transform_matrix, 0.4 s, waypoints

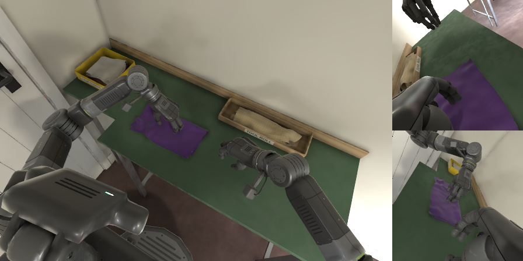R 471 -122 109, 7 19 -98, 33 92 20, 29, tips 15 25 125, 24 69 125, 6 68 125, -10 40 66, -22 39 59. L 522 149 28, 1 -2 -100, -3 100 -2, 57, tips 15 -11 124, 23 -82 125, 7 -83 125, -10 -40 66, -21 -39 60. Base. Camera 146 -154 775, 47 23 -85, 49 -87 4
right matrix: -0.941 0.332 0.068 0.471 0.339 0.921 0.192 -0.122 0.001 0.204 -0.979 0.109; gripper: 0.029; thumb: 0.015 0.025 0.125; index: 0.024 0.069 0.125; middle: 0.006 0.068 0.125; ring: -0.010 0.040 0.066; little: -0.022 0.039 0.059
left matrix: -0.999 -0.033 0.005 0.522 -0.033 0.999 -0.015 0.149 -0.005 -0.016 -1.000 0.028; gripper: 0.057; thumb: 0.015 -0.011 0.124; index: 0.023 -0.082 0.125; middle: 0.007 -0.083 0.125; ring: -0.010 -0.040 0.066; little: -0.021 -0.039 0.060
base: 0.000 0.000 0.000

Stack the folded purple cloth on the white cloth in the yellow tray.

right middle: 0.006 0.069 0.125
left matrix: -0.999 -0.033 0.005 0.523 -0.033 0.999 -0.015 0.149 -0.005 -0.016 -1.000 0.015; middle: 0.006 -0.083 0.125
